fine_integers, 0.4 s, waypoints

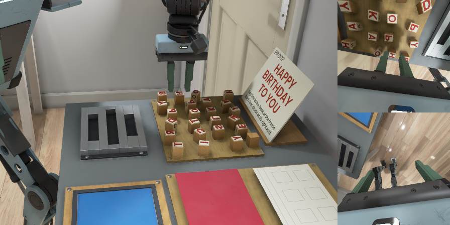R 387 -192 194, 0 0 -100, 0 -100 0, 110. L 474 267 50, -1 0 -100, -70 -71 0, 29. Base. Camera 963 -470 493, -50 71 -51, 81 59 4
38688,-19247,19405,31414,0,0,11000,47383,26684,4979,29061,-11897,-97,2880,0,0,0

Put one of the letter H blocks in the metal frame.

38697,-19247,19423,31414,-2,1,11000,47637,26852,2532,29062,-11900,-99,2880,-9,-11,0
